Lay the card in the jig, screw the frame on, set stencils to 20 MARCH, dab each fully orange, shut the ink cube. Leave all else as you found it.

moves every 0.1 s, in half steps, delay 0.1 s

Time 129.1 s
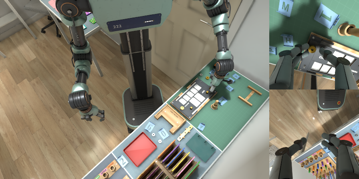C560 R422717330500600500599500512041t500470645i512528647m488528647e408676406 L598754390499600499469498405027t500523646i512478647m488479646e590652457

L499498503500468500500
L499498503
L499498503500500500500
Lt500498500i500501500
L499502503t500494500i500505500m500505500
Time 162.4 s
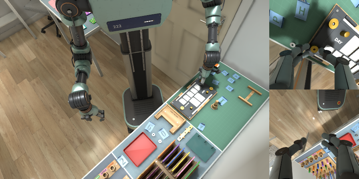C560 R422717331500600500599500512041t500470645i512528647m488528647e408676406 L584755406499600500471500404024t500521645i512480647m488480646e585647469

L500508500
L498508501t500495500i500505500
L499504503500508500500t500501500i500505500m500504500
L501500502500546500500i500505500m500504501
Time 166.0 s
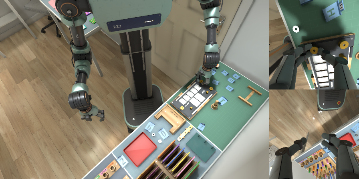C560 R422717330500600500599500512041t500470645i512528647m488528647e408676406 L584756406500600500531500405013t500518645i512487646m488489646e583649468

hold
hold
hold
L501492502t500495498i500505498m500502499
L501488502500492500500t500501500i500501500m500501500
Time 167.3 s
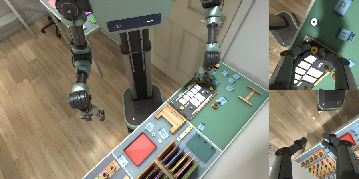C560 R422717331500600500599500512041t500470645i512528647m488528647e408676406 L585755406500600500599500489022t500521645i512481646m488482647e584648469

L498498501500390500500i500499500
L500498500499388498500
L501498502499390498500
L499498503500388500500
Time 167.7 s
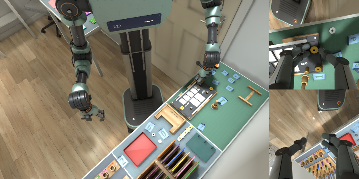C560 R422717331500600500599500512041t500470645i512528647m488528647e408676406 L585755406500600500575499566023t500521645i512480646m488480647e584648469

L499498503500388500500
L498498501500390500500
L498498501499388498500
L500498500499392498500
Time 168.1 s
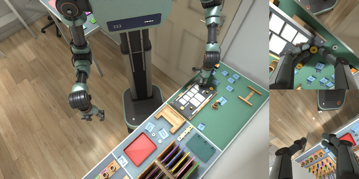C560 R422717331500600500599500512041t500470645i512528647m488528647e408676406 L585755406500600501502499600024t500521645i512480646m488480647e584648469

L500500500498388501500
L500500500498388501500
L499498503500390500500
L499498503500390500500
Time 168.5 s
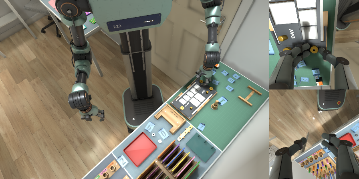C560 R422717331500600500599500512041t500470645i512528647m488528647e408676406 L585755406500600500428500569024t500521645i512480646m488480647e584647469

L498498501500390500500
L498498501500390500500
L498498501499390498500
L499500503499390498500
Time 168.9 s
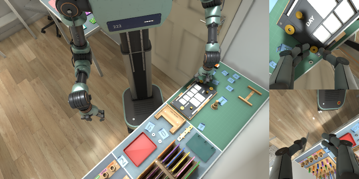C560 R422717331500600500599500512041t500470645i512528647m488528647e408676406 L585755406500600500400500494024t500521645i512480646m488480647e584647469

L499500503500390500500
L500498500500388500500
L500498500500388500500
L500498500500398500500
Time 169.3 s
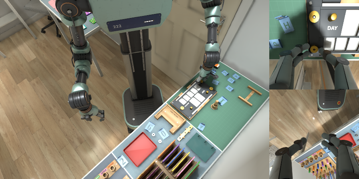C560 R422717331500600500599500512041t500470645i512528647m488528647e408676406 L585755406500600500437500422024t500521645i512480646m488480647e584648469

L498498501500436500500
L498498501
L499498503500496500500
hold
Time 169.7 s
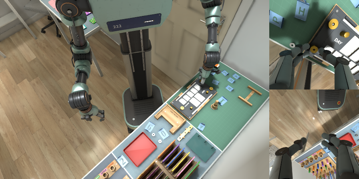C560 R422717331500600500599500512041t500470645i512528647m488528647e408676406 L585755406500600500471500404024t500521645i512480646m488480647e584647469

hold
L498504501t500496500i500504500m500505500
L498510501t500495500i500505500
L500508500t500495500m500505500
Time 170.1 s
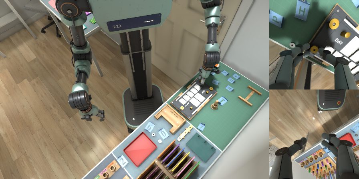C560 R422717331500600500599500512041t500470645i512528647m488528647e408676406 L584756406500600500471500404019t500519646i512482646m488483647e583648469

L501502502499508498500t500501500i500505500m500505500
L499500503499546498500i500505500m500505500
L499500503500586500500i500505500m500501500
L500500500500606500500t500496499i500501499m500501499
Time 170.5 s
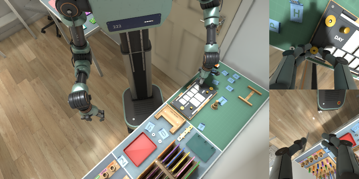C560 R422717331500600500599500512041t500470645i512528647m488528647e408676406 L585756406500600500442500419016t500520646i512486647m488487647e583649469

L500498500500610500500t500491497i500503498m500503498
L498498501500610500500t500489496i500505497m500506497
L498498501500610500500t500489496i500507497
L500498500500612500500m500507498
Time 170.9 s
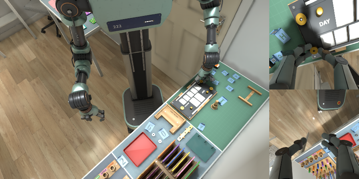C560 R422717330500600500599500512041t500470645i512528647m488528647e408676406 L585757406500600500401500488013t500517645i512486646m488487646e583649469

L500498500500610500500t500489496i500508497
L500498500500610500500
L500498500500610500500m500507497
L500498500500610500500
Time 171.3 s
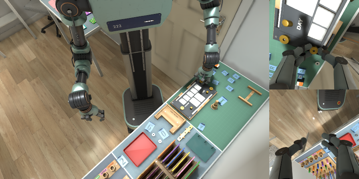C560 R422717331500600500599500512041t500470645i512528647m488528647e408676406 L585757406500600500424500565013t500517645i512486646m488488646e583649469

L498498501500612500500
L498496501500612500500
L498496501500610500500
L497498499500610500500
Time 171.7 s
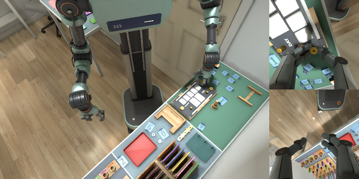C560 R422717331500600500599500512041t500470645i512528647m488528647e408676406 L585757406500600500495500600013t500517645i512486646m488488646e583649469

L497498499500612500500
L496496501500612500500
L496496501500612500500
L496498501500612500500
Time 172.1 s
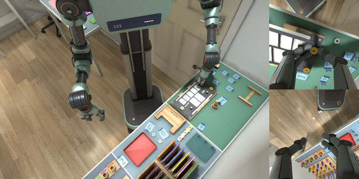C560 R422717331500600500599500512041t500470645i512528647m488528647e408676406 L585757406500600500570500571013t500517645i512486646m488488646e583649469

L496498501500612500500
L496496501500612500500
L497496503502612499500
L497496503502610499500
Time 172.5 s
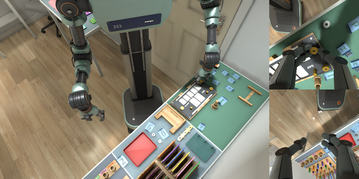C560 R422717331500600500599500512041t500470645i512528647m488528647e408676406 L585757406500600500600500496013t500517645i512486646m488488646e583649468

L497496503500612500500
L497496503500612500500
L499496503500610500500
L499498503500610500500
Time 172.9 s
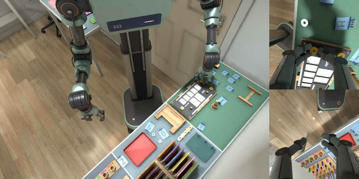C560 R422717330500600500599500512041t500470645i512528647m488528647e408676406 L585757406500600500565500424013t500517645i512486646m488488646e583649468

L499496503500604500500
L499496503500566500500
L499498503500524500500
hold
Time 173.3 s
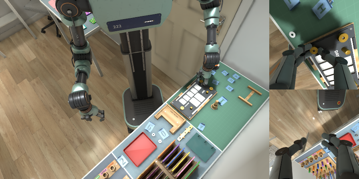C560 R422717330500600500599500512041t500470645i512528647m488528647e408676406 L585757406500600500521500402013t500517645i512486646m488488646e583649468

hold
L499492503t500492497i500506498m500505498
L499488503500494500500t500497499i500502499m500502499
L499488503500456500500t500501500i500499500m500499500
L499490503499416498500t500502500i500498500m500498500
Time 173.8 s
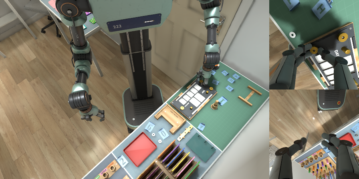C560 R422717330500600500599500512041t500470645i512528647m488528647e408676406 L585756406500600500527500404014t500518646i512486646m488487646e584648469

L499494503499400498500t500503500i500496500m500497500
L498498501500396500500m500497500
L500500500500396500500
L500500500500392500500i500498500m500496500
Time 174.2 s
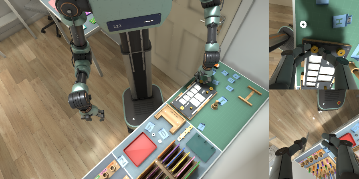C560 R422717331500600500599500512041t500470645i512528647m488528647e408676406 L584755406500600500585500447021t500521646i512483646m488484646e584648469

L500498500500394500500i500498500
L500498500500396500500m500497500
L498498501500394500500
L499498503500394500500
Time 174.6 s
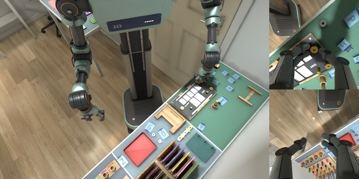C560 R422717331500600500599500512041t500470645i512528647m488528647e408676406 L585755406500600500597500522023t500522646i512481646m488481646e584648469

L499498503500394500500
L498500501499392498500i500499500
L498500501499394498500
L500498500498394501500
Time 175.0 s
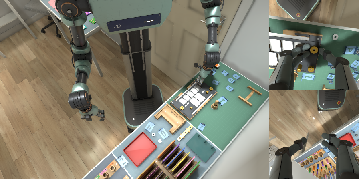C560 R422717331500600500599500512041t500470645i512528647m488528647e408676406 L584755406500600500552499585024t500522646i512480646m488480646e584648469

L501498502498394501500
L499498503500392500500
L498498501500394500500
L500498500500394500500
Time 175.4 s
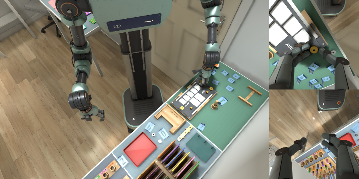C560 R422717331500600500599500512041t500470645i512528647m488528647e408676406 L585755406500600500476500597024t500522646i512480646m488480646e584648469

L500498500500394500500
L498498501500394500500
L498500501500394500500
L499500503500396500500
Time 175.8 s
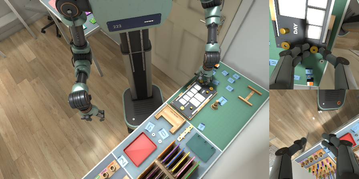C560 R422717331500600500599500512041t500470645i512528647m488528647e408676406 L585755406500600500414500552024t500522646i512480646m488480646e584648469

L499498503499394498500
L499498503499400498500
L498498501500438500500
L500498500500476500500
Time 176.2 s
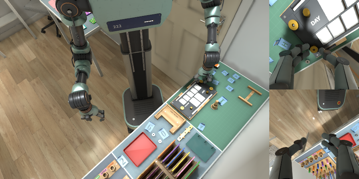C560 R422717331500600500599500512041t500470645i512528647m488528647e408676406 L585755406500600500402500482024t500522646i512480646m488480646e584648469

hold
hold
L498504501t500495500i500503500m500504500
L499508503i500504500
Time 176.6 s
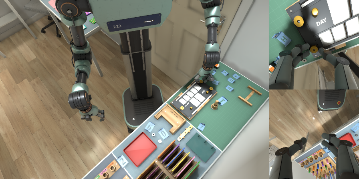C560 R422717331500600500599500512041t500470645i512528647m488528647e408676406 L585755406500600500403500477024t500522646i512480646m488480646e584648469

L499506503t500494500m500504500
L499502503500508500500t500500499i500504500m500504500
L500502500500546500500t500500499i500504500m500504500
L500500500500584500500i500504500m500504500
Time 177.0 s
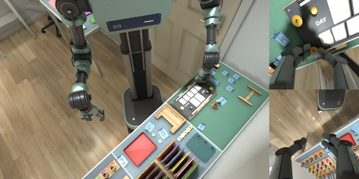C560 R422717331500600500599500512041t500470645i512528647m488528647e408676406 L584756406500600500401500484017t500518646i512484646m488485646e583649468

L500498500500604500500i500505500m500499500
L498498501500608500500t500491497i500505498m500505498
L498500501500606500500t500483493i500511495m500512495
L499500503500608500500t500482493i500511495m500513495
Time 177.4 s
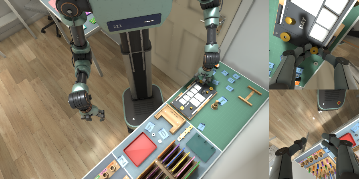C560 R422717331500600500599500512041t500470645i512528647m488528647e408676406 L585757406500600500417500556014t500518645i512486647m488486646e583649469

L501498502500608500500i500511495m500513495
L500498500500610500500t500483493i500512496m500514495
L500498500500608500500t500484494i500511496m500513495
L500498500500610500500t500483493m500514495
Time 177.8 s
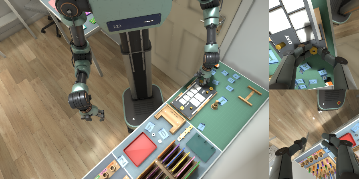C560 R422717331500600500599500512041t500470645i512528647m488528647e408676406 L585757406500600500483500599012t500516645i512487646m488487646e583649469

L498498501500610500500t500484494m500513495
L498498501500608500500t500484493
L498498501500606500500
L498498501500604500500
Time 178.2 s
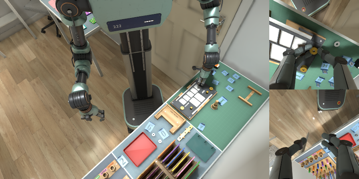C560 R422717331500600500599500512041t500470645i512528647m488528647e408676406 L585757406500600500560500580012t500517645i512487646m488487646e583649469

L498498501500584500500
L498498501500562500500t500483492i500511495m500514494
L498498501500554500500t500481491i500513494m500516493
L496498501500552500500t500484493i500510496m500513495
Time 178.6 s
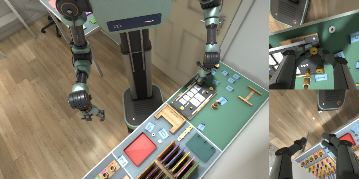C560 R422717331500600500599500512041t500470645i512528647m488528647e408676406 L585757406500600500594500534012t500516645i512487646m488487646e583649469

L496498501500552500500
L496498501500550500500t500483492i500511495m500513494
L496498501500550500500t500481491i500513494m500515493
L496498501500550500500t500478490i500514494m500517493
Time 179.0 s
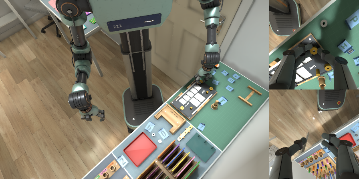C560 R422717331500600500599500512041t500470645i512528647m488528647e408676406 L585757406500600500600500496012t500517645i512487646m488487646e583649469

L496498501500550500500t500477489i500515493m500518492
L496498501500550500500
L496498501500550500500
L496498501500548500500
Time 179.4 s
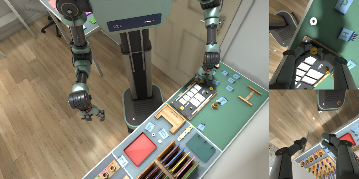C560 R422717331500600500599500512041t500470645i512528647m488528647e408676406 L585757406500600500591500459011t500516645i512488645m488487646e583649469

L496498501500536500500
L496498501500524500500
L496498501500518500500
L496498501500516500500
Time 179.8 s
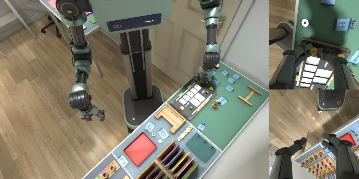C560 R422717331500600500599500512041t500470645i512528647m488528647e408676406 L585757406500600500579500438011t500516645i512488645m488487646e583649469

L496498501500516500500
L497498503500518500500
L497498503500530500500
L496498501500544500500
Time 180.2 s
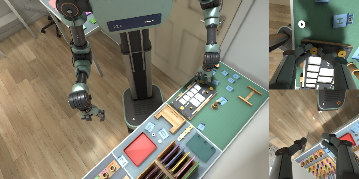C560 R422717331500600500599500512041t500470645i512528647m488528647e408676406 L585757406500600499569499428011t500516645i512488645m488487646e583649469

L497498503500550500500
L497498503502548499500
L497498503502538499500
L499498504500524500500m500515493
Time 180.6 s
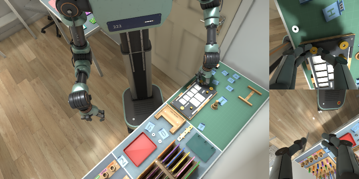C560 R422717330500600500599500512041t500470645i512528647m488528647e408676406 L584757406500600500540500408011t500516645i512486646m488490645e583649468

L501498504500518500500
L501498504500518500500
L501498504500518500500
L501498504500516500500
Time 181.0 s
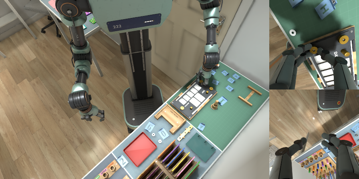C560 R422717330500600500599500512041t500470645i512528647m488528647e408676406 L584757406500600499527500404011t500516645i512486646m488490645e583649468

L501498504502510499500
hold
hold
Lt500483492i500513495m500510495
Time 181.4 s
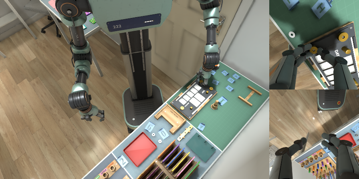C560 R422717330500600500599500512041t500470645i512528647m488528647e408676406 L584757406500600500521500402013t500518645i512485646m488489646e583649468

Lt500494498i500505499m500504499
Lt500501500i500499500m500499500
Lt500502500i500498500m500498500
L501498504t500503500i500497500m500497500
Lt500503500i500496500m500496500
Lt500505500i500495500m500490500
Lt500505500i500495500m500490500
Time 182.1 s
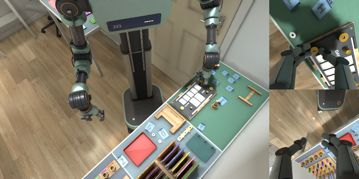C560 R422717331500600500599500512041t500470645i512528647m488528647e408676406 L585757406500600500521500402022t500522645i512481646m488484646e583649468

Lt500502500m500493500
hold
L498496501
L498484501
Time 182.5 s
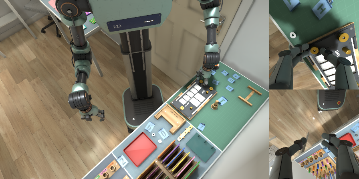C560 R422717331500600500599500512041t500470645i512528647m488528647e408676406 L585756406500600500521500402029t500524645i512478646m488477646e583649468

L497472499500494500500
L487478486500460500500
L475490471498422501500
L470496464498404501500
